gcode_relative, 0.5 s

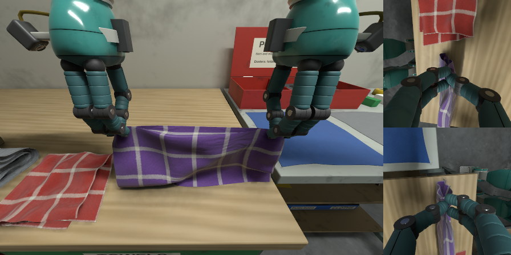R 373 -134 942, -11 1 -99, -99 0 11, 0, tips 0 -7 144, 12 5 146, -12 6 146. L 376 115 942, -10 1 -99, 99 0 -10, 0, tips 0 8 144, 12 -3 146, -12 -4 146. Base. Head 0 33. Camera 197 0 1056, 84 0 -54, 0 -100 0

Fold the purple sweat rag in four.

T1 G91 G1 X26.5 Y0.0 Z-18.6 A0.0 B5.2 C0.1 S0.0
T2 G91 G1 X25.7 Y0.0 Z-18.9 A0.1 B5.2 C0.0 S0.0
